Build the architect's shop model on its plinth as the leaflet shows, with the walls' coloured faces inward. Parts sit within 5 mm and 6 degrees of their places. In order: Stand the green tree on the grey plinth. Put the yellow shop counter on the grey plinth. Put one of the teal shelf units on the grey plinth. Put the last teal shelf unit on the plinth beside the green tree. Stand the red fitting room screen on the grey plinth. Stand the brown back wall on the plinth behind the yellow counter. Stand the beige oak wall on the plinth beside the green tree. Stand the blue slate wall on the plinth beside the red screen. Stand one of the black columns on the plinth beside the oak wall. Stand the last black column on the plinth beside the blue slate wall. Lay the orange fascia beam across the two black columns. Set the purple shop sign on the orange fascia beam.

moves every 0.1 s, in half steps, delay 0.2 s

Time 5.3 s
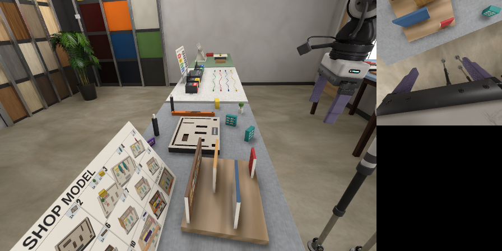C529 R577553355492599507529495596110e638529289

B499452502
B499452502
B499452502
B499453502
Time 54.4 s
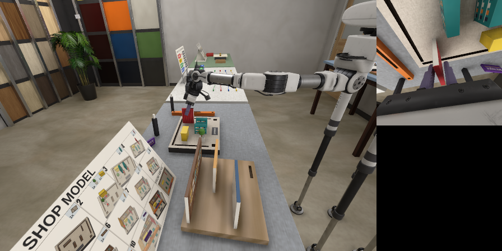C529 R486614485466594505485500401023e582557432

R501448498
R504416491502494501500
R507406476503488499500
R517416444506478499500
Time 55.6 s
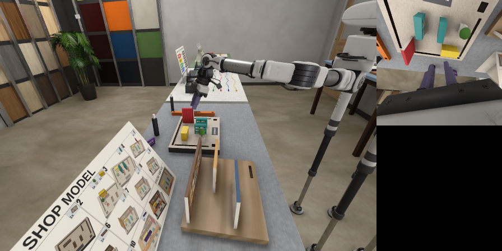C529 R496591454463593500526510404023e594543403

R533518396507468500500
R525530422506476502500
R515534454504484501500
R505524482
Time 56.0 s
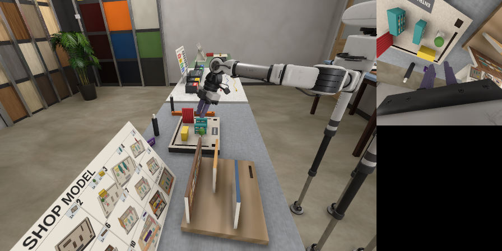C529 R503593432463593496549516414023e604544389

hold
hold
hold
B502498502
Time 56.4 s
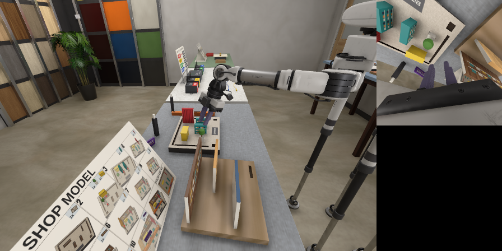C529 R505598426463593496555518418023e607546385

B507493507
B514486514
B523479522
B530473530
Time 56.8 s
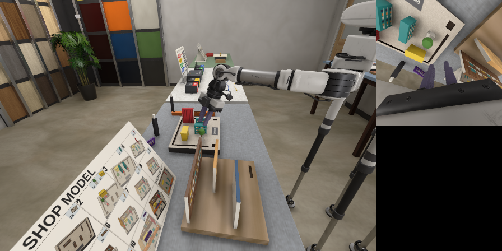C529 R504597424463593495556518419023e606546385

B537468536
B541464540
B545460543
B547459546
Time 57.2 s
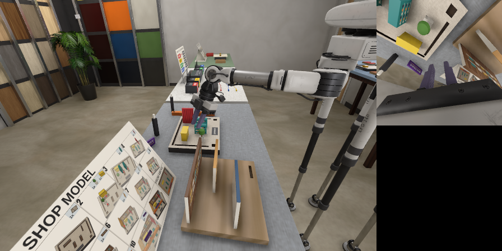C529 R495597418463593492562518424023e601546387

B547459546
B545461544
B542463541
B538466538
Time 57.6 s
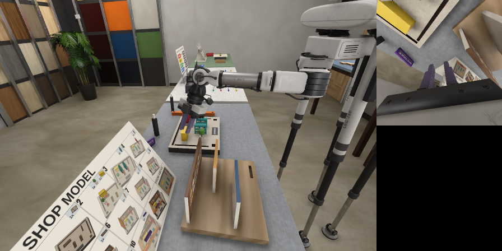C529 R483598408465593487572518433023e592546390

R501500498 B533471532
R501500498 B526477525
B518484518
B509491510
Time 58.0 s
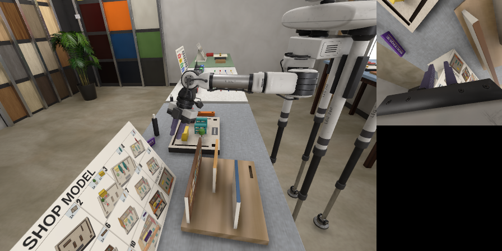C529 R474598398466593484578518440023e585546392

hold
hold
hold
hold
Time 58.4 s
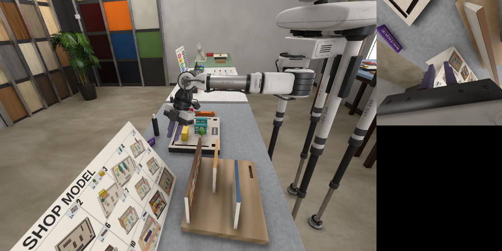C529 R472598395467593483580518442023e582546392

hold
hold
hold
R510486490499494497517
R521474473499488494500
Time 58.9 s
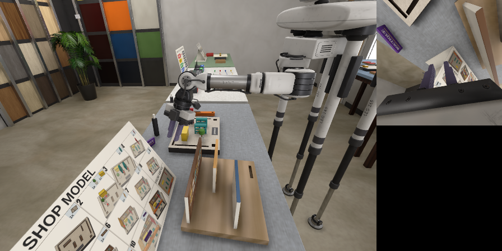C529 R473597395467593483580518442023e582546392

R539474451496478492500
R552486436494472488500
R557496428492468487500
R557500428491466489500
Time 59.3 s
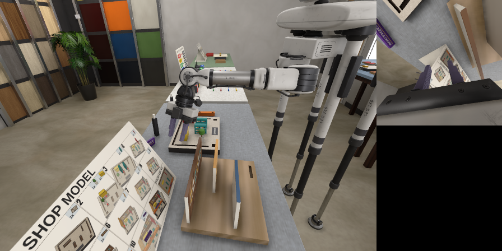C529 R478593389473594478586514451040e584543392

R556508429490466490500
R554518433490470490500
R540528450493476493500
R522532472495484497500
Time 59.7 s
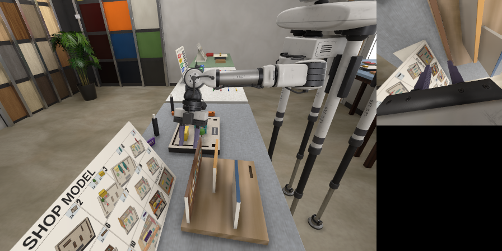C529 R490594374486594468596504471040e588540391

R507524490497492498500
R502510497
hold
hold
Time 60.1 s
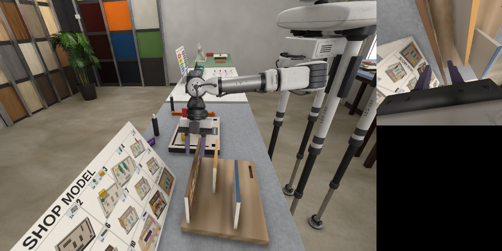C529 R494599369492593463598501481040e590541390

R497516493
R497536486
R496552481
R495552479501502498467
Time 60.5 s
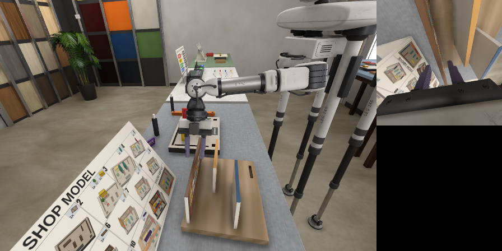C529 R494601368492593463598501481040e589541390

R495542482
R498530489500500500500
R499516494
hold
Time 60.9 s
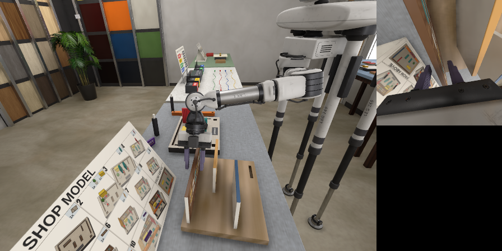C529 R493611364493593464598500480040e588547389

hold
hold
hold
hold
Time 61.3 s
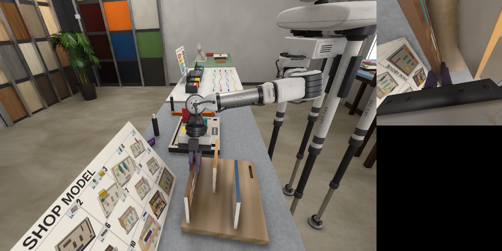C529 R493612364493593464598500480010e588548389

R500500500500500500497
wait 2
R500478500
R500452500
R500416500
R502396501
R500382507
R497382518500500500497
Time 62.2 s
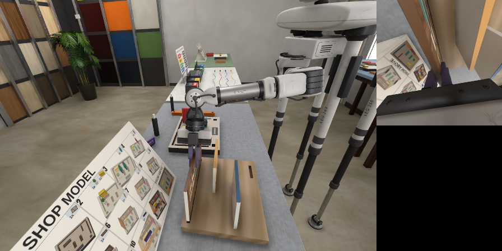C529 R493604364493593464598500480010e588544390

R489394544500500500497
R485414570500498500497
R478444594500498500497
R475468607500498500497
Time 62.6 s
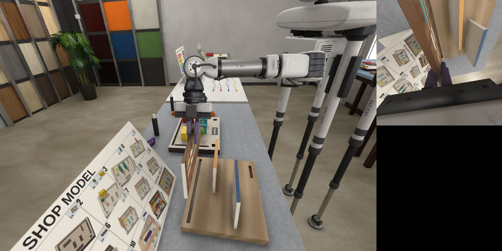C529 R492581368492593464598500480010e587533394

R474490615501500498497
R472496617500500500497e459496525
R472500617502500501497
R472500617502498501497
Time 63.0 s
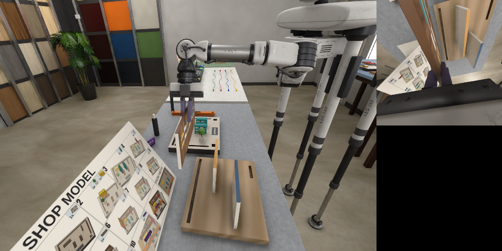C529 R487573388493593464598500482010e582527399

R474498615501498498497
R474498615
R474498615503500499497
R474498615502500501497
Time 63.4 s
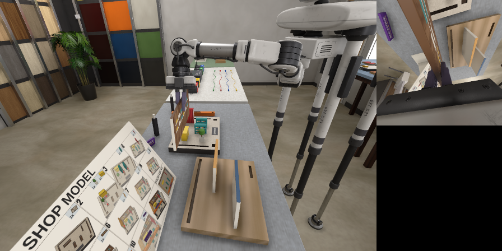C529 R482574412493593465598501483010e572527405

R472498617502500501497
R474500615500500500497
R474508615502500501497
R477522611502498501497
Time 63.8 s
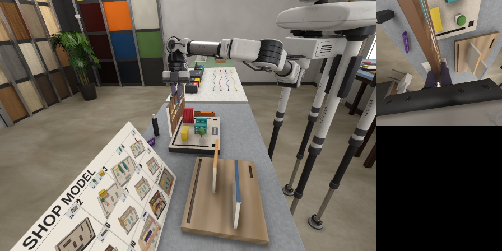C529 R476574436494594466599501483010e561526415

R484552593503498499497
R492578572
R500600542500500500497
R508604520500500500497
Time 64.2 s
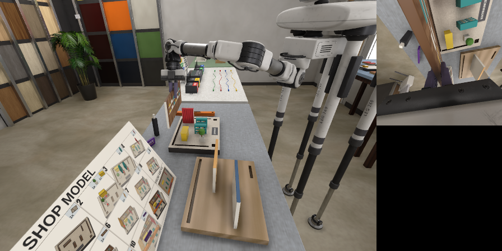C529 R471579458494594467599501484010e550529427

R509588504
R506562502502500501497
R503532499502500501497
R503512499500500500497
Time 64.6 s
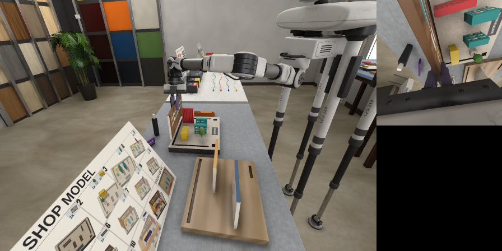C529 R472599463494594467599501484010e547538427

hold
hold
R500498500500500500497
R500498500500500500497
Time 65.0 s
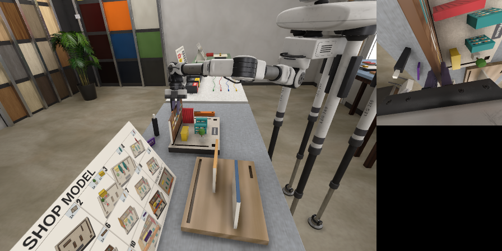C529 R472603463494594467599501484010e547540426

R500498500500500500497
R501498503500500500497
R502500504500500500497
R504504505500500500497
R503506502500500500497
R502508501500500500497
R501508498500500500497
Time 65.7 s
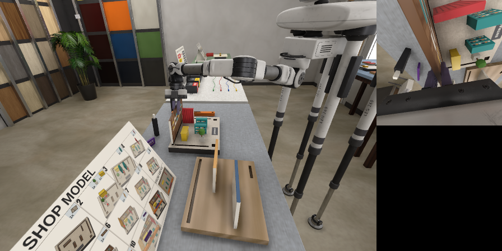C529 R472604464494594467599501484010e546540426

R499506497
R499504494
R499504494
R501504496
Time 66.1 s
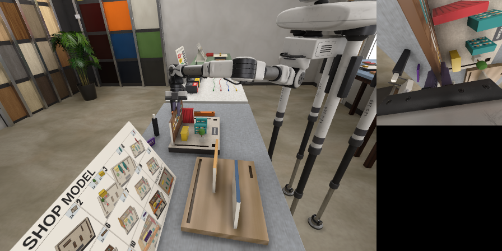C529 R473606464494594467599501484010e546541426

R501506498
R500508500497500501500
R501508503
R499508504494500501500
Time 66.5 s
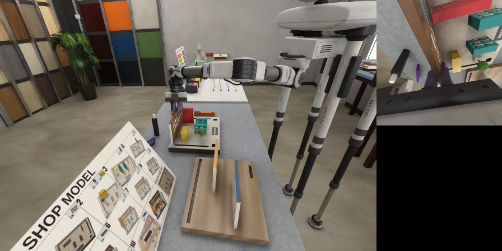C529 R473607463494594467599501484010e546541425

R501506506
hold
R501500503
hold
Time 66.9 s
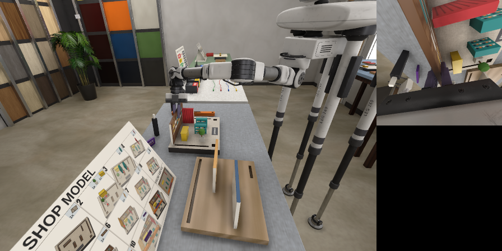C529 R472609464494593464599501484010e545542427

hold
hold
R500500500502500501514
R500502500500500500500
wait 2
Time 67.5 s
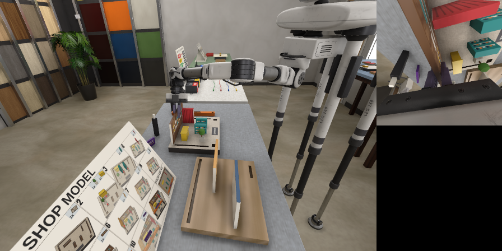C529 R473609464493593464599501484010e545542427

hold
hold
hold
hold
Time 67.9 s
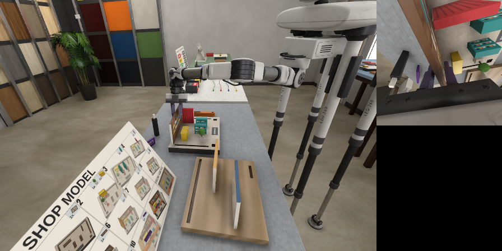C529 R472609464494593464599501484024e545542427

hold
hold
R500476500
R501450498500500500516
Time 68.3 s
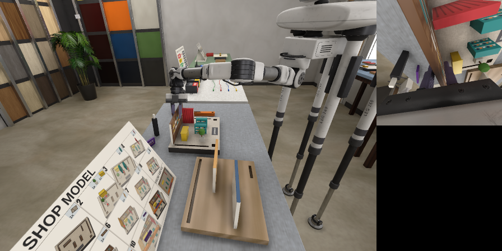C529 R473609464494593464599501484024e545542427

R505422489502500501500
R513412475504500501500
R526430445510502502500
R537458419515502506500
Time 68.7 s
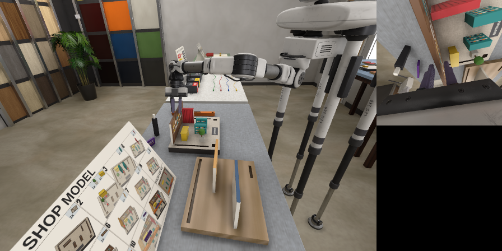C529 R473599463493593465599501484025e547538426

R542482400519502511500
R543490399521504515500
R542496400520506516500e606522403
R541500399516506519500
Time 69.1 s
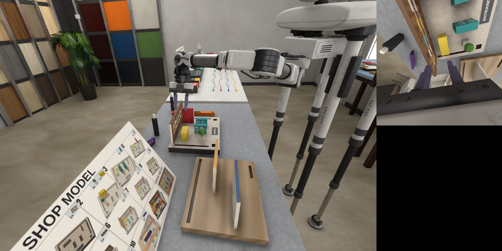C529 R481590446487596475598509483040e561532412

R542502398510504514500
R546500395504502508500
R548500395501500498500
R548502395500500490500
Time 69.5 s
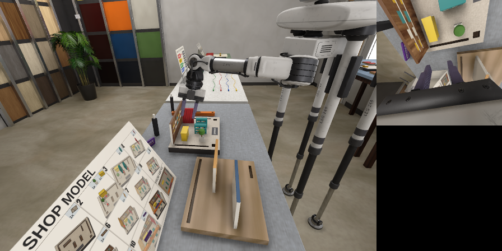C529 R489590425476596485596521481040e583537394

R551502394503500482500
R553504396506500477500
R553506396510500475500
R551512399513502477500
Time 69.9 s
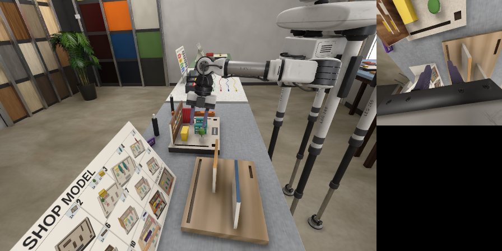C529 R500590404483598487597514481040e596538389

R547520404514502483500
R544530411514500487500
R533536435510500492500
R519538462
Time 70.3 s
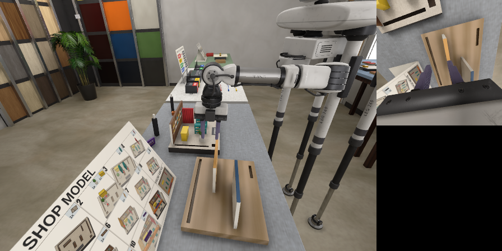C529 R510593384497600496598502480040e602541386

R506526485
hold
R499500502500500500500
hold
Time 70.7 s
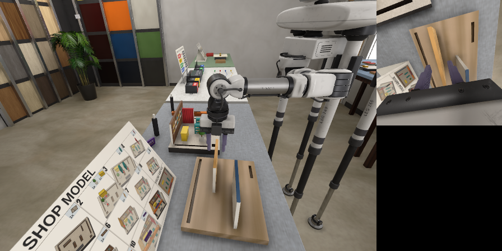C529 R514600376499600499598501480040e605546385

hold
R500518500
R499538502
R500552500
R500552500500500500467
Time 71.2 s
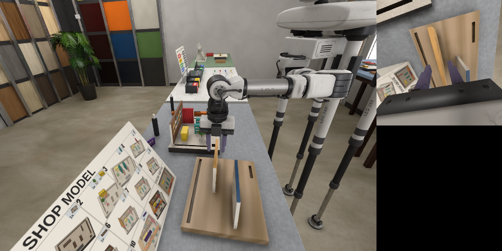C529 R513602377499600500598501480040e605546385

R500544500
R500532500
hold
R500506500
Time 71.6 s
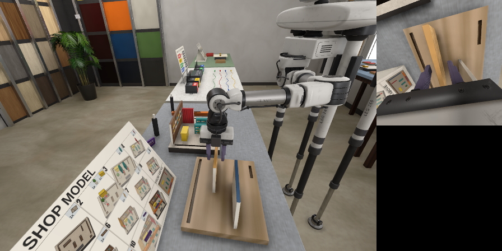C529 R513611377499600500598500481040e605551384

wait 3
R499500502500500500497
hold
hold
R500480500
R500460500500498500500
